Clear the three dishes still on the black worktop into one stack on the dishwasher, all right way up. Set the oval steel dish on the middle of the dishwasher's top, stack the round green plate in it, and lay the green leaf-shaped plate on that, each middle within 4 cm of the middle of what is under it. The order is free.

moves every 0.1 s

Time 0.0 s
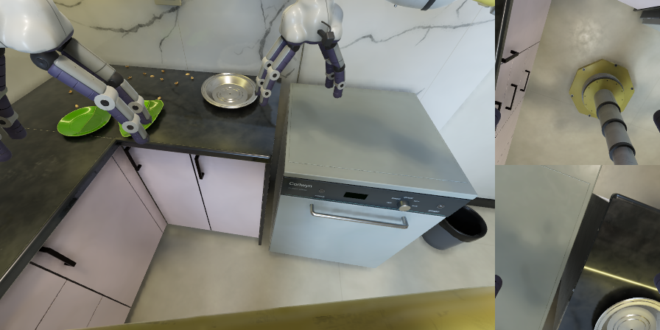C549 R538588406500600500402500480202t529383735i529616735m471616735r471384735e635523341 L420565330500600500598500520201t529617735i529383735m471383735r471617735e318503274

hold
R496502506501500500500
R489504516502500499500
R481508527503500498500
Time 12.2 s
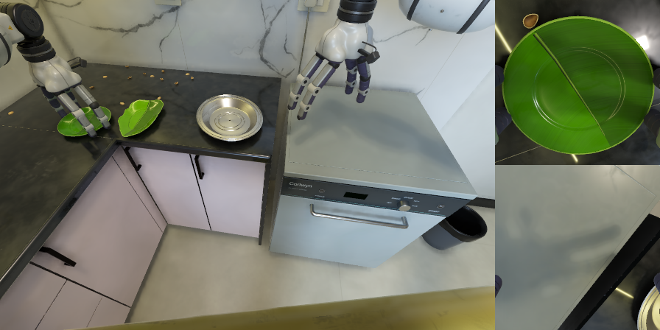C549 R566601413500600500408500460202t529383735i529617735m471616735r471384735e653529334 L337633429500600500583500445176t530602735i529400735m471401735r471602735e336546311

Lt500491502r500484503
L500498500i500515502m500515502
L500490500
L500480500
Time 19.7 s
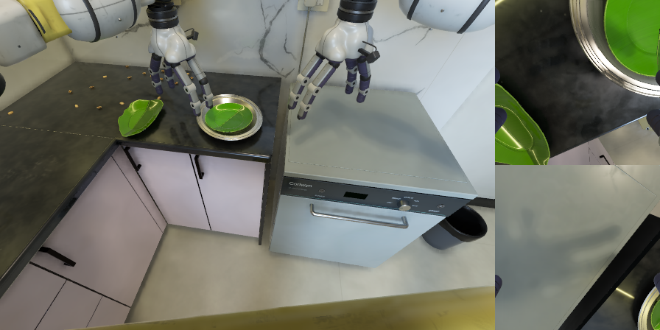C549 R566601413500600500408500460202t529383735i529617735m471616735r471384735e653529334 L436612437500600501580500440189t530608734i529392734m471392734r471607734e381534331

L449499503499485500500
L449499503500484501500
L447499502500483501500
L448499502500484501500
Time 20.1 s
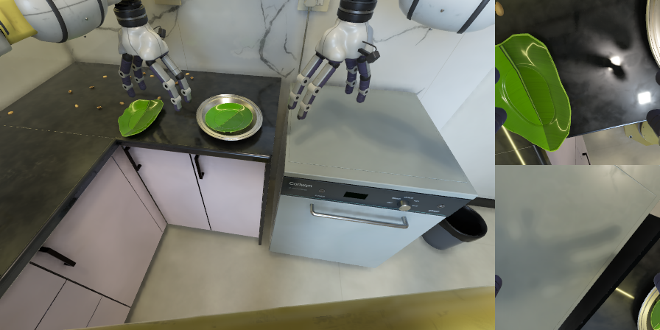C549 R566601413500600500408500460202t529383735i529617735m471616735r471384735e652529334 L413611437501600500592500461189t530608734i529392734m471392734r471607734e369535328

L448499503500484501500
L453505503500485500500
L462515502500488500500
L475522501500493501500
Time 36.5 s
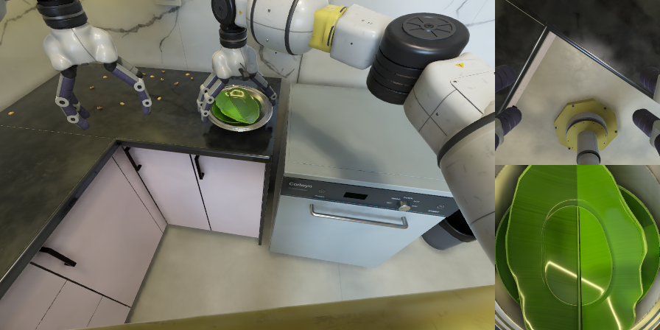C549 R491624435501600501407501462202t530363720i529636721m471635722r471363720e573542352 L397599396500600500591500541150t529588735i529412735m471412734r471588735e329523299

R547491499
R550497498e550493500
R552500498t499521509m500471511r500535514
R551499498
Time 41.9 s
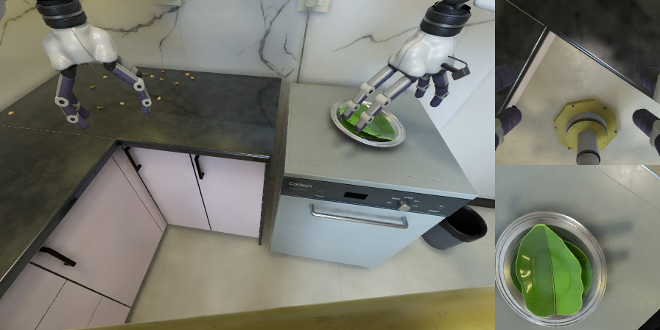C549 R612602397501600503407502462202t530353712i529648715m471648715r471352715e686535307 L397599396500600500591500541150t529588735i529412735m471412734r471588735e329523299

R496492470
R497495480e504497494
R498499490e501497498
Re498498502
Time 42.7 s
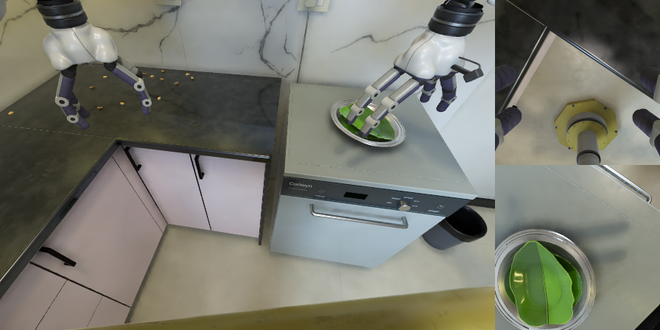C549 R611601389500600500407500462202t530353712i529648715m471648715r471352715e689534303 L397599396500600500591500541150t529588735i529412735m471412734r471588735e329523299

hold
hold
hold
hold
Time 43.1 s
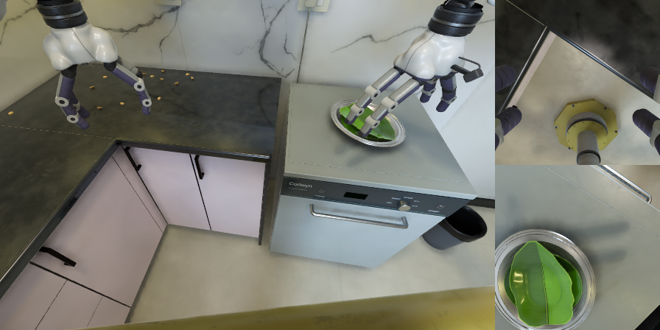C549 R611601389500600500407500462202t530353712i529648715m471648715r471352715e689534303 L397599396500600500591500541150t529588735i529412735m471412734r471588735e329523299

hold
hold
hold
hold
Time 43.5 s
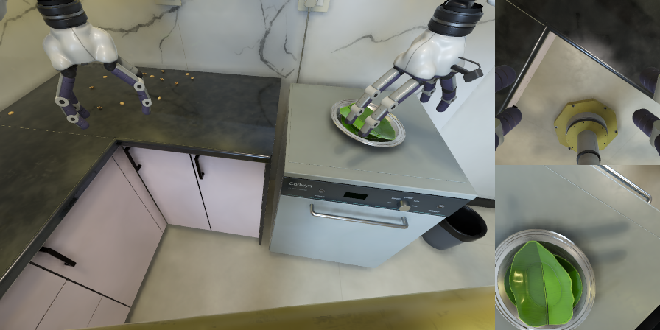C549 R611601389500600500407500462202t530353712i529648715m471648715r471352715e689534303 L397599396500600500591500541150t529588735i529412735m471412734r471588735e329523299

done
